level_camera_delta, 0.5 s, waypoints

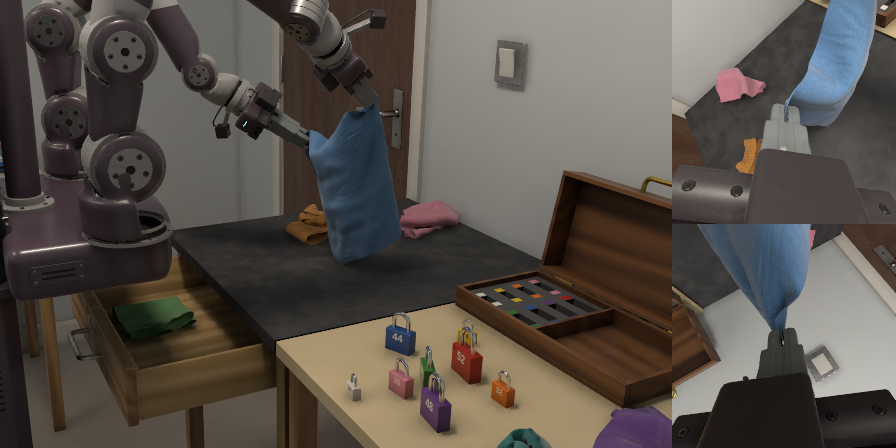R 57 203 1329, 47 64 61, -49 -38 78, 3. L -59 303 1444, 84 54 6, -26 49 -83, 2. Base. Camera 1363, 1 31 95, 100 -2 0

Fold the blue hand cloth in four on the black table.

R484511495521523523503 L486479521514505516498
